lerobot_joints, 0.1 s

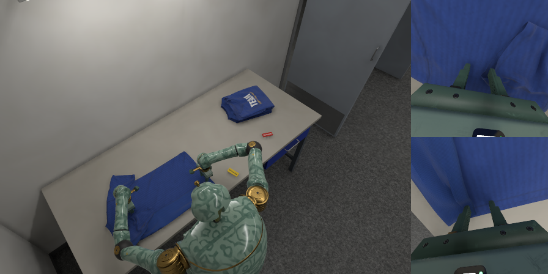R joints 97 46 -105 106 104 -85 -3, 492 -221 827, 6 0 -100, 100 0 6, 42. L joints 64 31 -47 78 95 -123 -16, 594 259 830, 6 1 -100, -100 -1 -6, 42. Torso joints 265. Base. Camera -255 287 2342, 52 -37 -77, -60 -80 -3
{"right_j1.pos": 97.0, "right_j2.pos": 46.3, "right_j3.pos": -105.3, "right_j4.pos": 106.1, "right_j5.pos": 103.9, "right_j6.pos": -85.4, "right_j7.pos": -2.8, "right_grip.pos": 38, "left_j1.pos": 64.5, "left_j2.pos": 31.0, "left_j3.pos": -47.2, "left_j4.pos": 77.6, "left_j5.pos": 95.0, "left_j6.pos": -122.9, "left_j7.pos": -16.0, "left_grip.pos": 38, "t1.pos": 265.0, "forward.pos": 0.0, "left.pos": 0.0, "turn_left.pos": 0.0}

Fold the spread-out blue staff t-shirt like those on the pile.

{"right_j1.pos": 97.4, "right_j2.pos": 46.1, "right_j3.pos": -105.2, "right_j4.pos": 105.8, "right_j5.pos": 104.4, "right_j6.pos": -85.8, "right_j7.pos": -2.9, "right_grip.pos": 38, "left_j1.pos": 64.9, "left_j2.pos": 30.9, "left_j3.pos": -47.2, "left_j4.pos": 77.3, "left_j5.pos": 95.4, "left_j6.pos": -123.3, "left_j7.pos": -16.2, "left_grip.pos": 38, "t1.pos": 265.0, "forward.pos": -0.1, "left.pos": 0.0, "turn_left.pos": 0.0}
